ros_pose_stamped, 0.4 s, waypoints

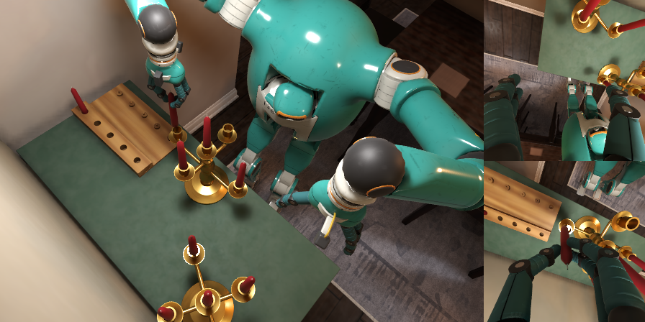R 353 -246 336, -2 -1 -100, -27 96 0, 6, tips 0 -12 145, 12 12 146, -12 10 147. L 489 209 441, 0 0 -100, 0 -100 0, 126, tips 0 75 145, 12 -74 147, -12 -74 147. Base. Camera 746 138 1014, -44 -17 -88, -52 85 10
right_pose: {position: {x: 0.3534, y: -0.2463, z: 0.3360}, orientation: {x: 0.138, y: -0.990, z: 0.002, w: 0.010}}
right_gripper: {position: 0.0062}
right_thumb: {thumb_x: 0.0000, thumb_y: -0.0123, thumb_z: 0.1449}
right_index: {index_x: 0.0115, index_y: 0.0116, index_z: 0.1460}
right_middle: {middle_x: -0.0115, middle_y: 0.0104, middle_z: 0.1467}
left_pose: {position: {x: 0.4895, y: 0.2087, z: 0.4414}, orientation: {x: 1.000, y: 0.001, z: 0.001, w: 0.000}}
left_gripper: {position: 0.1261}
left_thumb: {thumb_x: 0.0000, thumb_y: 0.0751, thumb_z: 0.1454}
left_index: {index_x: 0.0115, index_y: -0.0741, index_z: 0.1465}
left_middle: {middle_x: -0.0115, middle_y: -0.0741, middle_z: 0.1465}
base: {forward: 0.0000, left: 0.0000, turn_left: 0.000}

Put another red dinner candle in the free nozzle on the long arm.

right_pose: {position: {x: 0.3547, y: -0.2399, z: 0.3346}, orientation: {x: 0.147, y: -0.989, z: -0.001, w: 0.012}}
right_gripper: {position: 0.0000}
right_thumb: {thumb_x: 0.0000, thumb_y: -0.0025, thumb_z: 0.1409}
right_index: {index_x: 0.0115, index_y: 0.0047, index_z: 0.1433}
right_middle: {middle_x: -0.0115, middle_y: 0.0023, middle_z: 0.1437}
left_pose: {position: {x: 0.4891, y: 0.2083, z: 0.4418}, orientation: {x: 1.000, y: 0.001, z: 0.001, w: 0.000}}
base: {forward: 0.0001, left: -0.0002, turn_left: 0.000}
